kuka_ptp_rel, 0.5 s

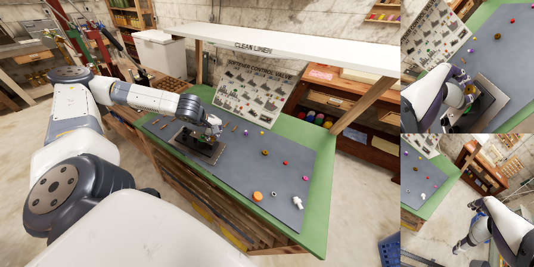R joints 72 111 -23 139 -68 86 -141, 289 -345 1196, 0 0 -100, 100 0 0, 96, tips 15 -12 123, 21 106 124, 4 106 125, -13 107 122, -28 104 102. L joints 103 73 -112 135 55 -60 60, 452 241 963, -1 1 -100, -98 21 1, 17, tips 15 -30 124, 24 -63 125, 6 -61 124, -10 -40 60, -21 -40 54. Torso joints 691. Base. Head 37 47. Camera 113 49 1402, 54 41 -73, 60 -80 0

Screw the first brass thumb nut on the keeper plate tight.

R: PTP_REL {A1 -0.04, A2 -0.05, A3 0.26, A4 0.00, A5 0.11, A6 0.14, A7 0.08}
L: PTP_REL {A1 -0.13, A2 0.80, A3 0.82, A4 -12.51, A5 41.82, A6 10.06, A7 -70.29}
L: GRIP(2.1)
L: SET_ring({ring_x -0.8, ring_y -1.6, ring_z -1.9})
L: SET_little({little_x -0.4, little_y -1.5, little_z -2.0})
